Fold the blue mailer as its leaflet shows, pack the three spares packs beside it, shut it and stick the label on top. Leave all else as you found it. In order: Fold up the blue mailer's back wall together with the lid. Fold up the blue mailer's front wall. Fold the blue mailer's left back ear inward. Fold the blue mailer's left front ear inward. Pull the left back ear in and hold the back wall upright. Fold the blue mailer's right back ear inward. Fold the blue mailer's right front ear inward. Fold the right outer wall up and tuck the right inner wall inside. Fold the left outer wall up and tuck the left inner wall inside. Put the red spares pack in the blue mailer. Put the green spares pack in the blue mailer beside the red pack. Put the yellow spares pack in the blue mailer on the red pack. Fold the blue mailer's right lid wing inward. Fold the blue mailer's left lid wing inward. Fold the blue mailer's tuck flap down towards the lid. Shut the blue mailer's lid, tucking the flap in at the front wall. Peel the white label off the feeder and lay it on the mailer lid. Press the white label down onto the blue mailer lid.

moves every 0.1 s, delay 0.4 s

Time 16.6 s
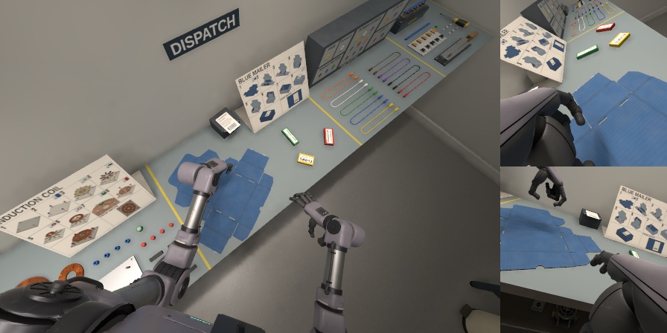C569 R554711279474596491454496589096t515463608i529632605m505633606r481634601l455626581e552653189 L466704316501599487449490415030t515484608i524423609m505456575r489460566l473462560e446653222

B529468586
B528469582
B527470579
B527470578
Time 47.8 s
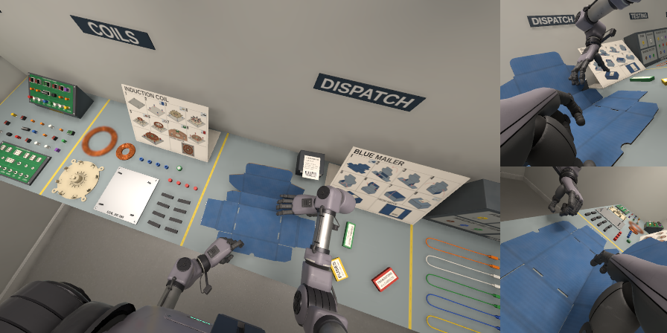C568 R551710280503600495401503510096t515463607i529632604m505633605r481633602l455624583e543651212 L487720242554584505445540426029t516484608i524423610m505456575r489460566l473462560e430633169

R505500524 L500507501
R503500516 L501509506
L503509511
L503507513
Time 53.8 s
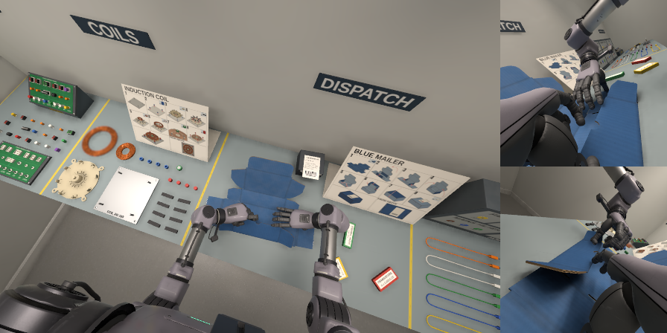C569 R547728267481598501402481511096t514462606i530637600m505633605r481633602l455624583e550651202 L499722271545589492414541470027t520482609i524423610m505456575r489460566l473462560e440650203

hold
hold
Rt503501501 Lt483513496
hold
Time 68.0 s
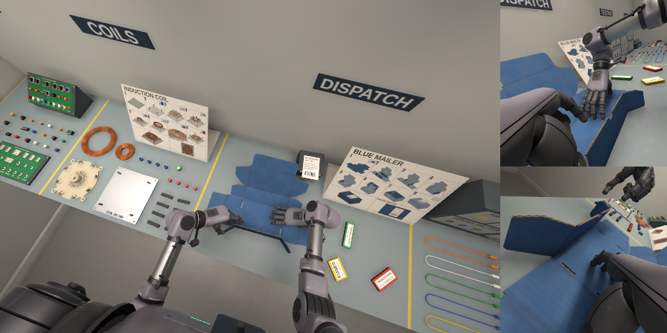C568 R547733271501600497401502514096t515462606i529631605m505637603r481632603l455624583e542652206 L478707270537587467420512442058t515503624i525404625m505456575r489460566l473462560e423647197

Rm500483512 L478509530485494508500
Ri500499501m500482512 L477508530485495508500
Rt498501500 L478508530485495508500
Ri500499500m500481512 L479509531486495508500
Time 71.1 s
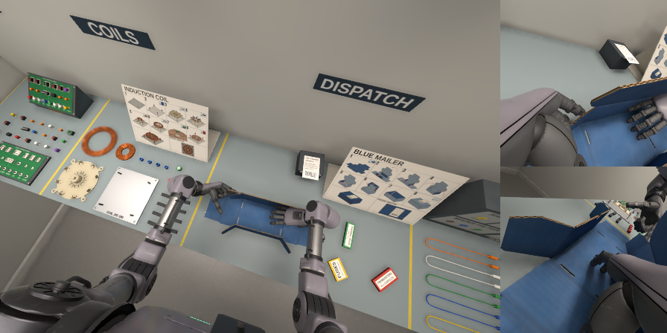C568 R546733271500600497401501513096t515462606i529632605m505634604r481633602l455624583e542652206 L478710290567546441458459419072t515512623i526394624m505456575r489460566l473462560e421651221

L527508494496484491500
Rm500478513 L524510497497484492500i500498499
L524513501497483492500
L523515503496483492500i500498499
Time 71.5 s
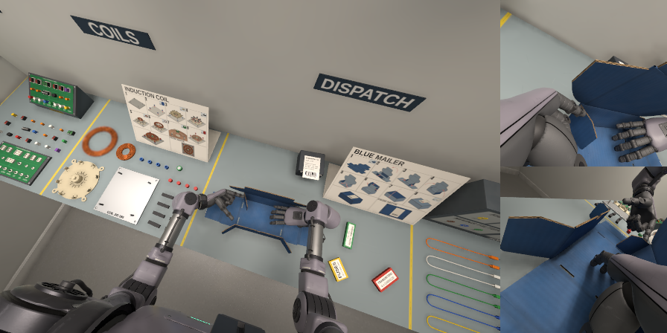C568 R546733271500600497401501513096t515462606i529632605m505633605r481633602l455623584e542652206 L489710285585533458473459413070t515512623i526398626m505456575r489460566l473462560e427651210

L514510503498490496500
L505504501
Li500499500
L499500500500500500500
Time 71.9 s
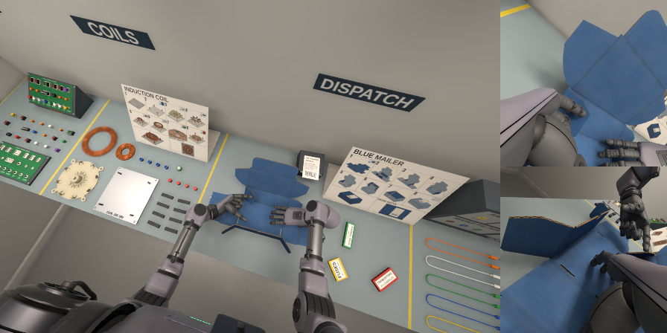C568 R546733271500600497401501513096t515462606i529632605m505634605r481633602l455623584e542652206 L500714286596519480490457410070t515512623i526397625m505456575r489460566l473462560e436651206

Rt500501500 Li500499499
hold
hold
Li500501500
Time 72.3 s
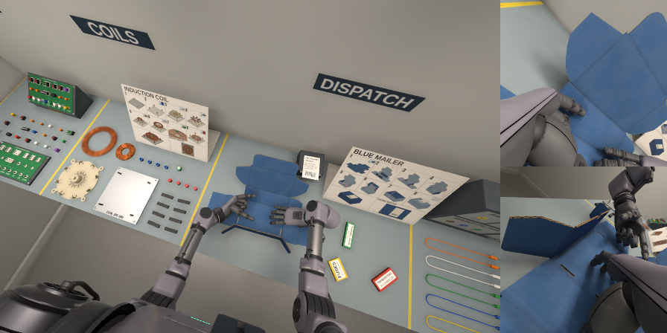C568 R546733271500600497401501513096t516462606i529632605m505634605r481633602l455623584e542652206 L503716287597517485494456410071t515512623i526396625m505456575r489460566l473462560e437651206

Li500502501
Rt499500500 Li499504502
L496498499500502501500i499505502
Rm500477512 L486492497501508504500i499506502
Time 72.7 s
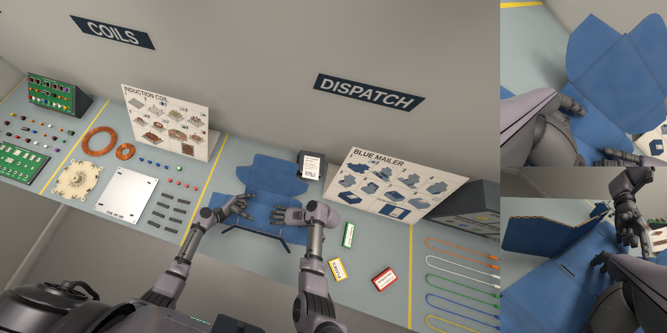C568 R546733271500600497401501513096t516463607i529632605m505634605r481633602l455623584e542652206 L503716287597517485494456410071t515512623i526396624m505456575r489460566l473462560e437651206

L477488496503514507500
L474488498503517508500i500503500
Rm500477512 L476491501503517508500i500496499
L476493504503517508500i501492498
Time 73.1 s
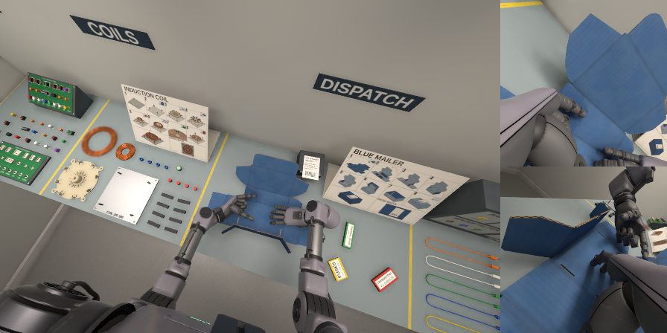C568 R546733271500600497401501513096t515462607i529632605m505634605r481633602l455623584e542652206 L502715286597518483492456410068t515512623i525400626m505456575r489460566l473462560e435651206

L476495506504517508500i501492498
L477496508504517508500
L477497510504517508500
L477495513503516508500i500499500
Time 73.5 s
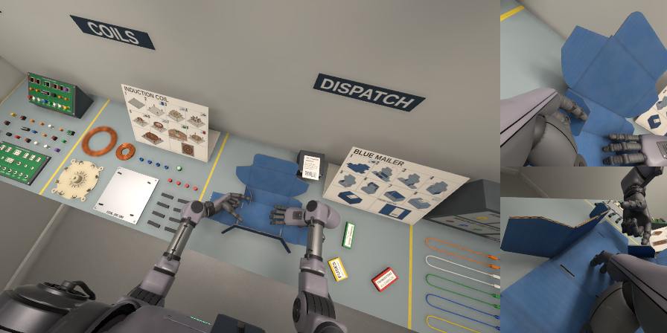C568 R546733271500600497401501513096t515462606i529632605m505633605r481633602l455623584e542652206 L491711285587531462476458412068t515512623i525402626m505456575r489460566l473462560e427651210

Rt501500500 L479492513505514508500t500493501i499506501
Rm500478512 L486492505510510507500t500489501i499510501
L493495496514507505500t500487501i499512501
L496497490516504503500t500489498i499510498
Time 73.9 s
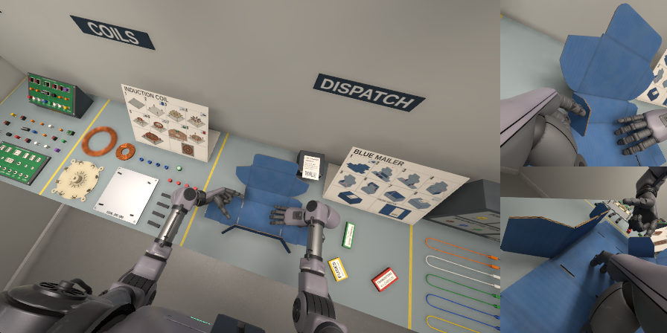C568 R546733271500600497401501513096t515462606i529632605m505633605r481633602l455623584e542652206 L481710288571543444460459418071t515512623i526396625m505456575r489460566l473462560e421651221

L498497488517503502500t500489492i499510493
L499497487518503502500t500489488i499510489
Rt499500500 L499498488518502502500t500490486i499510486
L498498487518502502500t500495498i500504499m500500499
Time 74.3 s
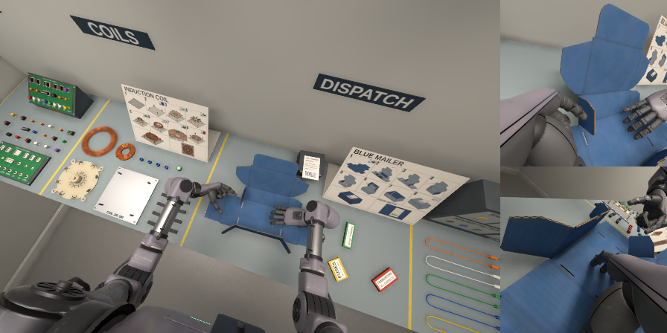C568 R546733271500600497401501513096t516462606i529632605m505633605r481633602l455623584e542652206 L475707290558558443452468418053t515500624i525407626m505456575r489460566l473462560e419651218

L498498487518503502500t500501500i500499500m500500499
L499498487518503502500t500499498i500501497m500500499
L499499487518502502500t501495498i500506497r500500499l500500499
L498499487518502502500t501486497i499514497m500500497r500500497l500500498
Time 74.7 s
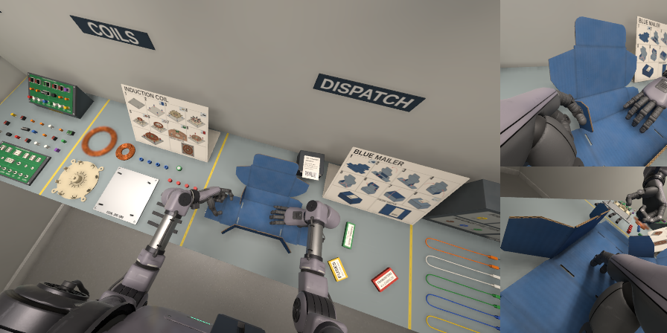C568 R546733271500600497401501513096t515462606i529632605m505633605r481633602l455623584e542652206 L474707285554573459450489414032t515486611i524421613m505456575r489460566l473462560e418649206

L498498487519503502500t500500498i500500498m500500501r500501500l500500501
L499498486519503502500t500500499i500500499m500500501r500500501l500500501
L499499486518502502500t500505498i501495498m500500502
L498499487518502502500t500503499i500497499
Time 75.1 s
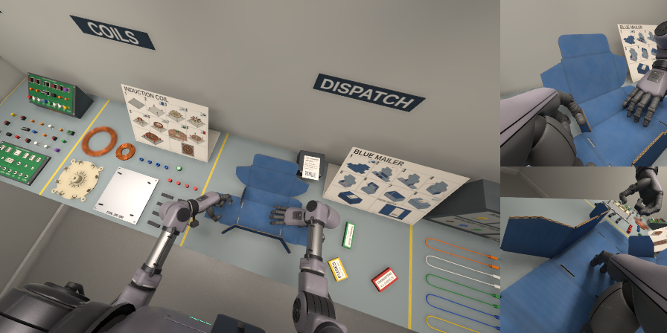C568 R546733271500600497401501513096t515462606i529632605m505633605r481633602l455623584e542652206 L474706281551583478446511416028t516483611i523424612m505456573r489460566l473462559e419645195

Rm500479513 L498500487518503502500
L499500487518503502500
L499499487518503502500
L498499487518503502500
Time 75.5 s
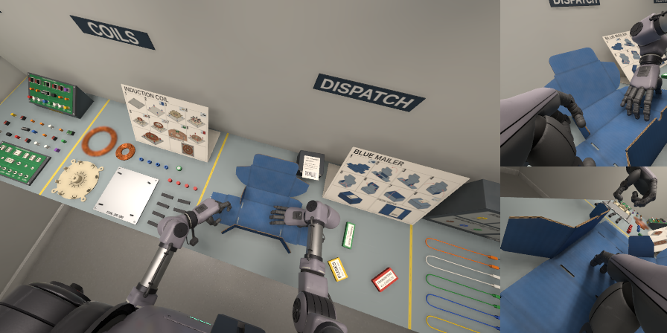C568 R546733271500600497401501513096t515462606i529632605m505633605r481633602l455623584e542652206 L473705276547588500443531424026t516482609i523425610m505456574r489460566l473462560e418641184

Rt501500500 L497500487518503502500
Rm500478512 L497501487518503502500
L499504486517503502500
L505513481513502501500
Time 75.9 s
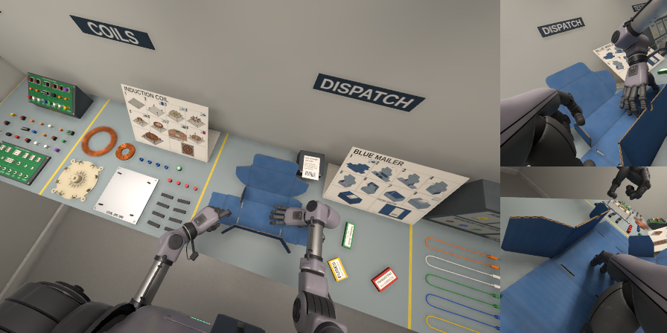C568 R546733271500600497401501513096t515462606i529632605m505634605r481633602l455623584e542652206 L473705271545587522438548438029t516484608i524423610m505456574r489460566l473462560e415636178

Rm500478512 L511521479508501500500
L518525487
L518522496
L512513500
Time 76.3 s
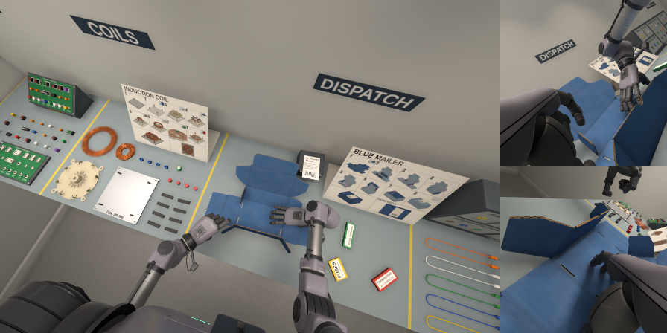C568 R546733271500600497401501513096t515462606i529632605m505634605r481633602l455623584e542652206 L473706266543580542434559453029t516484608i524423610m505456574r489460566l473462560e410633177

L503505499
hold
Rm500478512
Rt499500500 L497500503500503500500
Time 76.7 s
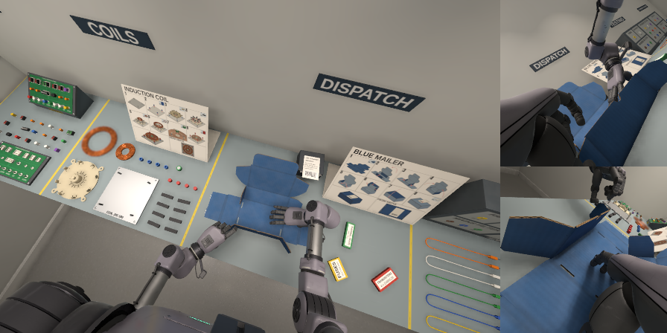C568 R546733271500600497401501513096t516462606i529632605m505634605r481633602l455623584e542652206 L480716262544578545435562457029t516484608i524423610m505456574r489460566l473462560e418637178

L491501514500509500500
L488502523500515500500
L492503525499518500500
L499503522498519500500
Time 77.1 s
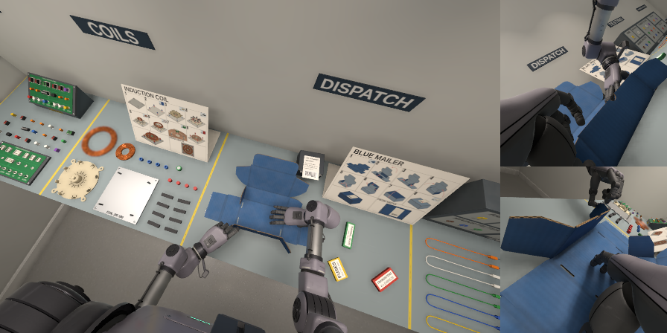C568 R546733271500600497401501513096t516462606i529632605m505634605r481633602l455623584e542652206 L480716262544578545434562457029t516484608i524423610m505456574r489460566l473462560e418637179

Rm500478512 L504502519498518501500
L506502517498517501500
L509503514497518501500
L512503514497518500500t498501501
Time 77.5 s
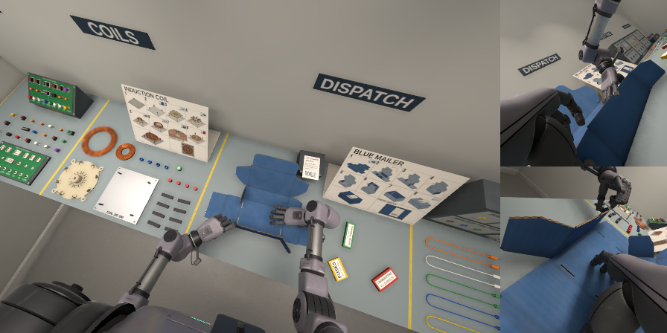C568 R546733271500600497401501513096t515462606i529632605m505634605r481633602l455623584e542652206 L478717270553578533427562472029t516484608i524423610m505456574r489460566l473462560e412643194

Rt501500500 L517502513497518500500
L521502510497518500500
L525502508497518500500t496500501
Rm500481513 L531503507497518499500
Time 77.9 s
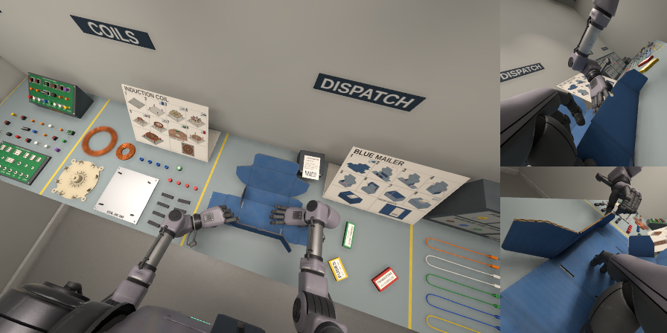C569 R546732270500600498401500514096t515462606i529632605m505633605r481633602l455623584e542651205 L480717275558580515421560491029t517484608i524423610m505456574r489460566l473462560e415648207

L537504505497518499500t489499501
Rm500484513 L540503499496518500500t488499501
Rt499501500m500486512 L540503490494516502500t486498500
Rm500487512 L541502484493515502500t484497500
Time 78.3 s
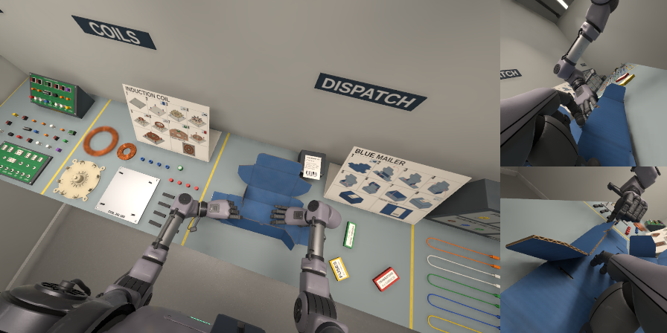C569 R546732270499600498401499514096t516462606i529632605m505630605r481633602l455623584e543651205 L485717276557582495418557508031t523485608i524423610m505456574r489460566l473462560e424651219

Rm500489510 L535501476492515502500t486497499
Rm500487510 L519500474493512503500t490497499
Rt499499499 L509500482496507501500
Rt499498499
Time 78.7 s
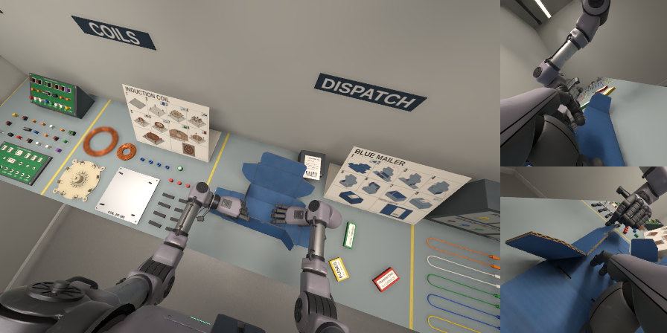C569 R547732270499600498401499516096t516463607i529632605m505629607r481633602l455623584e543651204 L497718273549584475419554522031t518486609i524423610m505456574r489460566l473462560e441652226

Rm500486509 L498500498
Rt500498499 L498500499500501500500t500499500
Lt501500500
Rm500487509 Lt503500500
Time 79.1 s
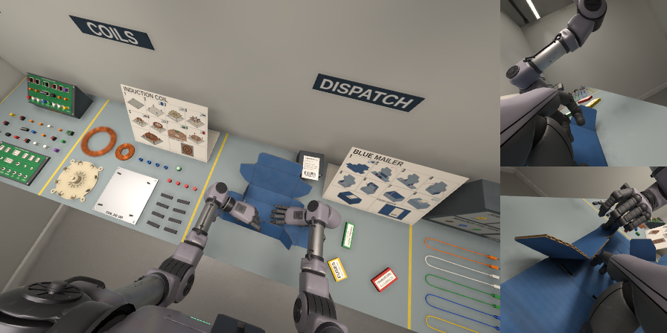C568 R547733272500600498401500515096t515464607i529632605m505633607r481633602l455623584e542652206 L504718266542583463420553528029t508483608i524423610m505456574r489460566l473462560e448652226

Rt500498498m500487508 Lt504501500
L498501498t505501500
Rm500488509 L498502497t505501500
Rm500488509 Lt504501500
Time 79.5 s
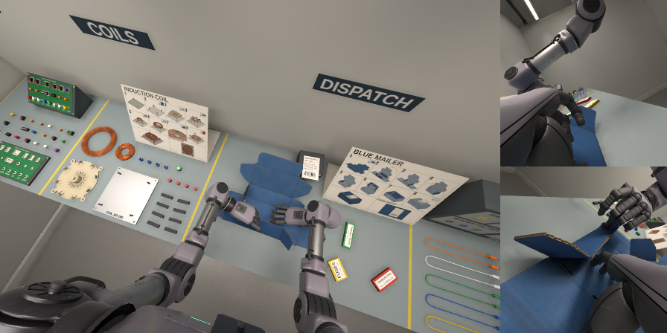C568 R547733272500600498401501515096t515463607i529632605m505633606r481633602l455624584e542652206 L504718266542583463420553529028t509483608i524423610m505456574r489460566l473462560e448652226

Rm500489509 L498501497t503501500
Lt501502500
hold
Rm500489509
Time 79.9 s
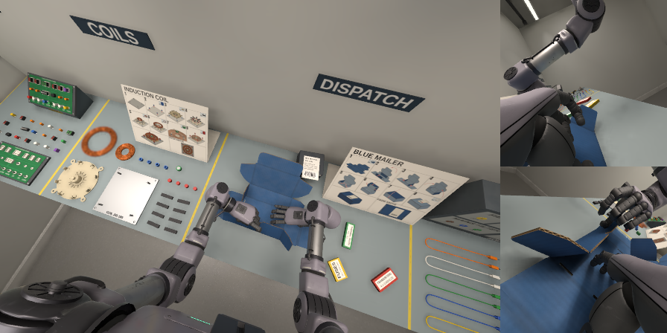C568 R547733272500600498401501515096t515462606i529632605m505632605r481633602l455624584e542652206 L504719265542583463420553529028t515483608i524423610m505456574r489460566l473462560e448652226

L498501500t499501500
Rm500490509 L492501510502496498500
Rt501499498 L484502524506490495500t498501500
L475502528508486494500
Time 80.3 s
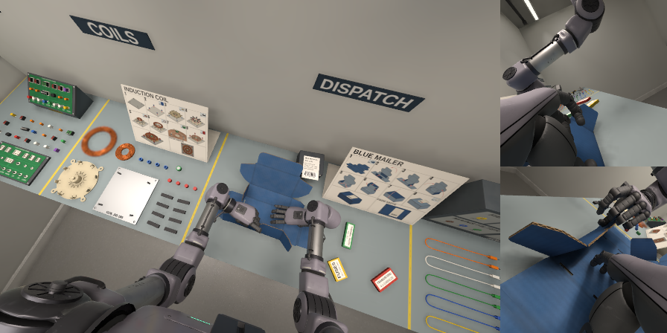C568 R547733272501600498401501515096t515462606i529632605m505633605r481633602l455624583e542652206 L504719265542583463420553529030t517484608i524423610m505456574r489460566l473462560e448652226

L472501522508485494500t497501500
L471500514508485494500
Rt500498498 L469498510508484496500t494507500
Ri500501499 L470494507506485498500t493511500
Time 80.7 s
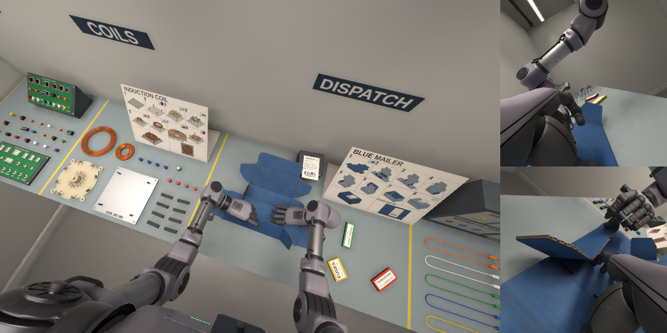C568 R547733272501600498401501515096t515462607i529632605m505633605r481633602l455624583e542652206 L500719273550582474420556523029t518483608i524423610m505456574r489460566l473462560e440653227

L473491504504488500500t492512500
Rt500498498 L474489506502495504500
L469490510501503509500
L467492516500509513500t500502499
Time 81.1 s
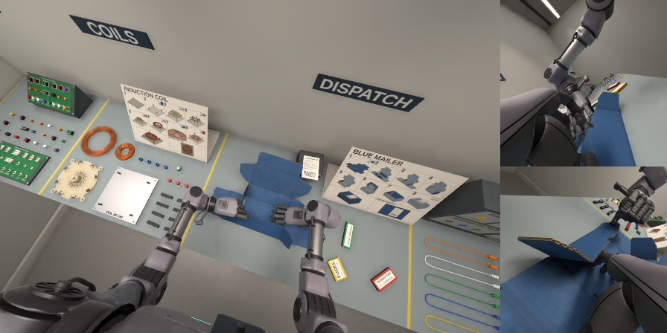C568 R547733272501600498401501515096t515462606i529632605m505633605r481633602l455624583e542652206 L489717279558581495419558510028t515483608i524423610m505456574r489460566l473462560e425652219

L466494516500511514500t503498499
L466500514500509515500t503497500
L463509512501506516500t503497500
L462517510502503517500
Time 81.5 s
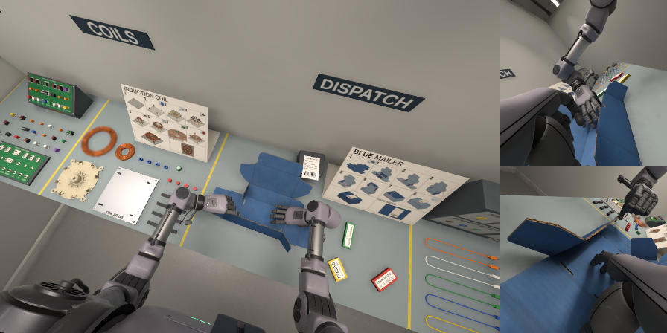C568 R547733272501600498401501515096t515462606i529633604m505633605r481633602l455624583e542652206 L477713283548587496413548512033t512488609i524423610m505456574r489460566l473462560e416650219

L462522509503501517500
L472518506503500513500
L486509502
hold
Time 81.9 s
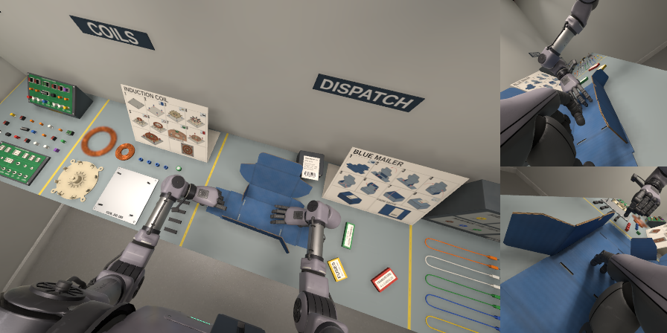C568 R547733272501600498401501515096t516462606i529633604m505633605r481633602l455624583e542652206 L459717290524597494405525521030t515485609i524423610m505456574r489460566l473462560e413649226

hold
L508488491497493501500
L518477484494486502500
L524474479493483502500
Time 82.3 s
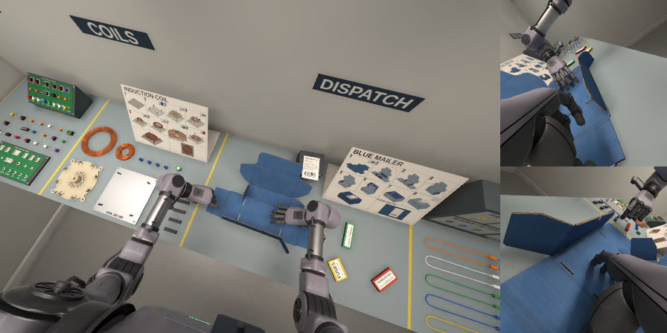C568 R547733272501600498401501515096t516462606i529633604m505633605r481633602l455624583e542652206 L454721291516599496404516522030t515485609i524423610m505456574r489460566l473462560e413649227

L525477480494483501500
Rt499499498 L530484479494483501500
Rm500490509 L535493478494483501500
L542500476493483501500
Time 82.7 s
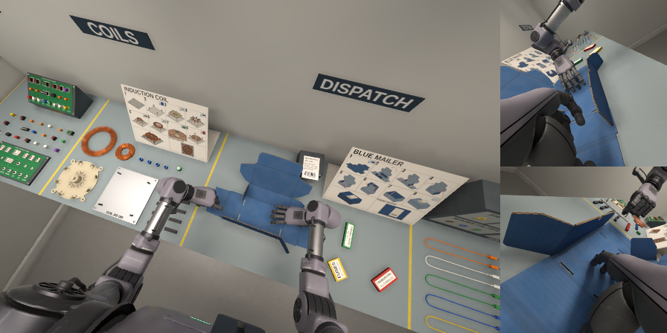C568 R547733272501600498401501515096t516462606i529633604m505633605r481633602l455624583e542652206 L461713286514599492401515504030t515485609i524423610m505456574r489460566l473462560e414649217

L540506477494484502500
L527515484496490501500
L512522491498495501500
Rm500489510 L500522494
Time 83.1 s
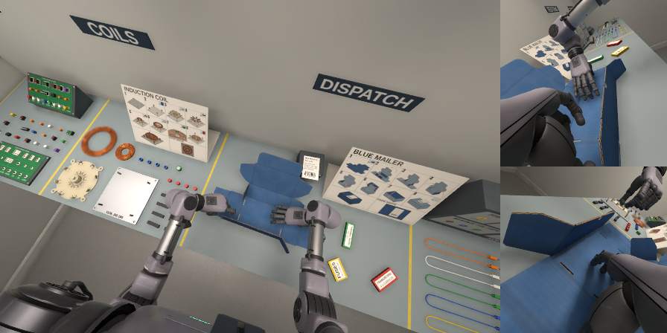C568 R547733272501600498401501515096t515462607i529633604m505634605r481633602l455624583e542652206 L479710275516598486404512475030t515484609i524423610m505456574r489460566l473462560e431650203

Rt500498498 L497516492
L494508490
Rm500489510 L493500489
Rt500498498 L495491493
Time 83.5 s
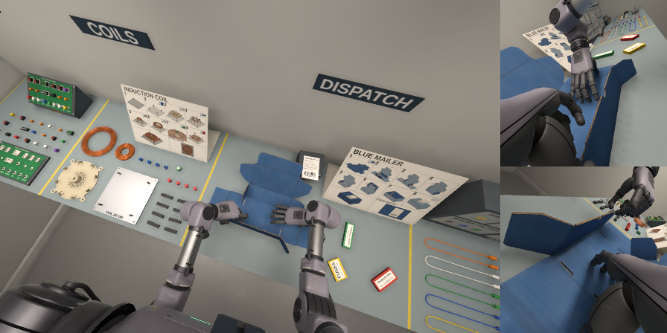C568 R547733272501600498401501515096t515463607i529633604m505634605r481633602l455624583e542652206 L485717272516598485406510468030t515484609i524423610m505456574r489460566l473462560e443649198

L497485498
Rm500489509 L497485501502499498500
L494489500505499495500
Rm500488509 L491495499509498492500
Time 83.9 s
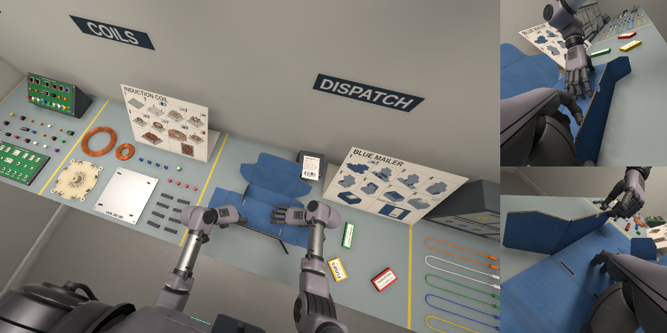C568 R547733272501600498401501515096t515462606i529633604m505634605r481633602l455624583e542652206 L484717269516598485406510468030t515484609i524423610m505456574r489460566l473462560e442648195

L489499498512497489500
L488501497513496488500
L488502497513496488500
L488503497513496488500
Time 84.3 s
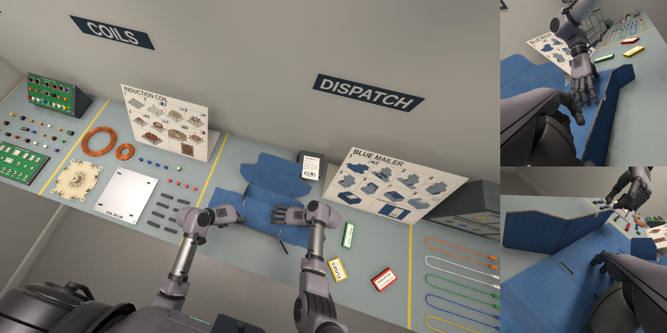C568 R547733272501600498401501515096t515462606i529633604m505634605r481633602l455624583e542652206 L483712269523597493408519467030t515484609i524423610m505456574r489460566l473462560e437647192

L488503497514497488500
L488502497514497488500
L489503498513496488500
L494510503509497491500
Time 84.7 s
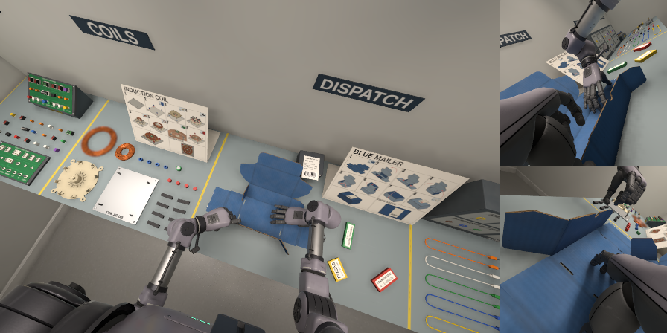C568 R547733272501600498401501515096t515462606i529633604m505633605r481633602l455624583e542652206 L479712270539591513415541468030t515484609i524423610m505456574r489460566l473462560e422643187

L500516507505498494500
L502512506
L500505501501500499500
hold
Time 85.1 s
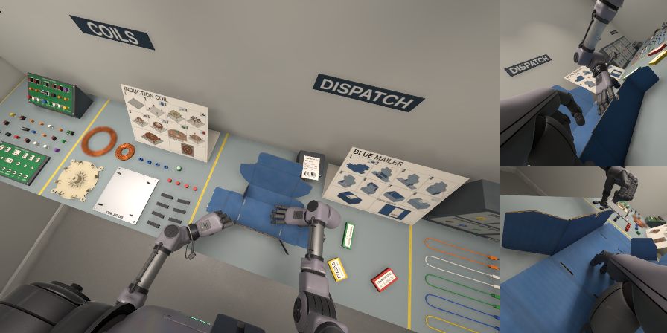C568 R547733272500600498401501515096t515462606i529633604m505633605r481633602l455624583e542652206 L476714270551580530424559473030t515484609i524423610m505456574r489460566l473462560e411641190

Rm500490509
L498500500499502500500
L500500506499508500500
L502500512498514501500
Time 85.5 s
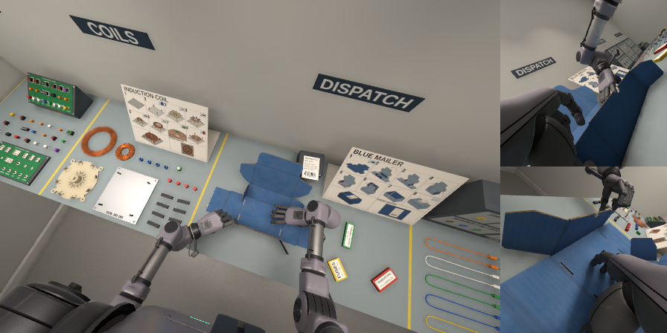C568 R547733272501600498401501515096t515462606i529633604m505633605r481633602l455624583e542652206 L478717272554578533426562474030t515484609i524423610m505456574r489460566l473462560e412643194

L505500515498517501500
L507500514497517501500
L509499512497517501500
L512499510497518501500t500499499
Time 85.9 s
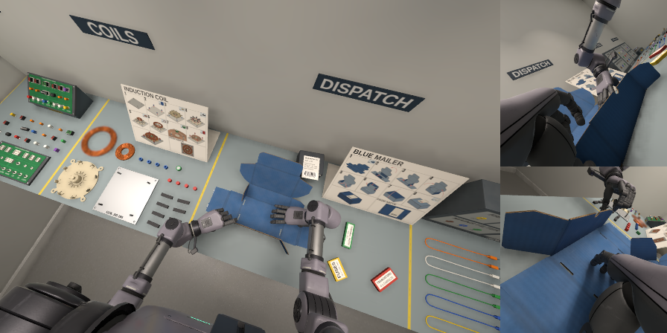C568 R547733272501600498401501515096t515462606i529633604m505633605r481633602l455624583e542652206 L479717275557578526423562482030t516484609i524423610m505456574r489460566l473462560e413645199

L513500507496518501500
L515500505496518501500
L517500502497518502500
L519499499497517502500t499500500
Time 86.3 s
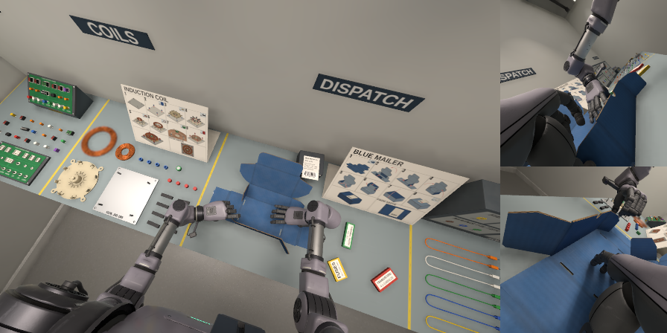C568 R547733272501600498401501515096t515462606i529633604m505633605r481633602l455624583e542652206 L484717279560579508420560500030t516485609i524423610m505456574r489460566l473462560e418650213

L521500495496517503500
L523500491494517504500
L523500485493515506500
Rt500499499 L522501478493514507500
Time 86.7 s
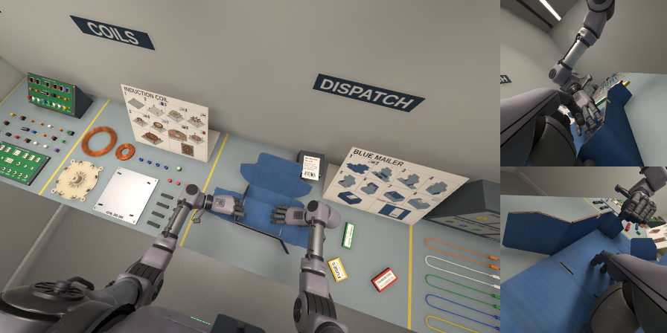C568 R547733272501600498401501515096t515462606i529633604m505633605r481633602l455624583e542652206 L491717280558581489421559517029t516484608i524423610m505456574r489460566l473462560e429653225

Rm500490509 L517502472493512507500t500499500
L512502471493511506500
L505502480
L500501493
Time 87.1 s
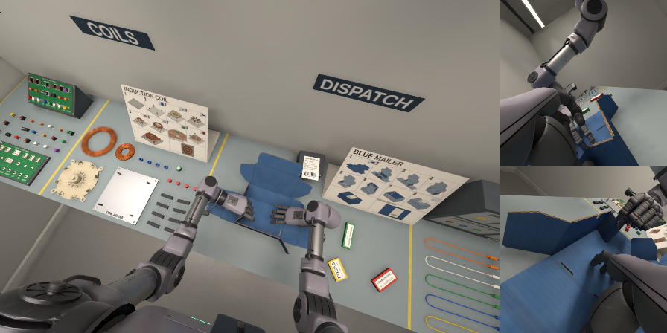C568 R547733272501600498401501515096t515462606i529633604m505633605r481633602l455624583e542652206 L501717274547583469422556530030t515484608i524423610m505456574r489460566l473462560e443653231

L496500498500501501500
hold
Lt501500501
L497501501500499500500
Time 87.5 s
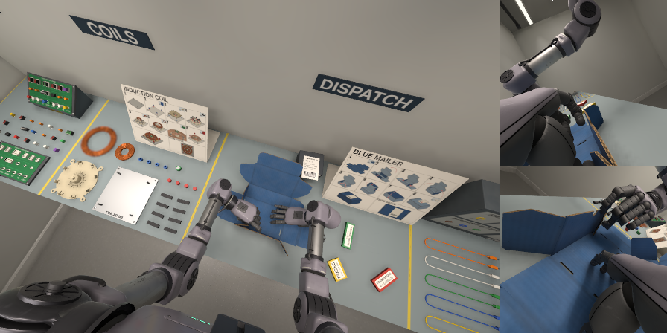C568 R547733272501600498401501515096t515462606i529633604m505634605r481633602l455624583e542652206 L505718266540583460423554534029t515484608i524423610m505456574r489460566l473462560e450652230

L491500513503494497500
L484499526506489494500
L477499527507486493500
L475499521507486494500t500501500
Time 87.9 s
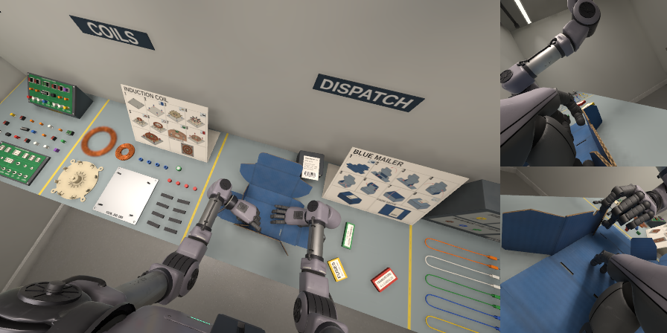C568 R547733272501600498401501515096t515462606i529633604m505634605r481633602l455624583e542652206 L504718267540583461423554534029t515484609i524423610m505456574r489460566l473462560e450652230

L473499513507485495500
L473497509506484495500
Rm500489509 L475493504505484497500
L477488503504485499500
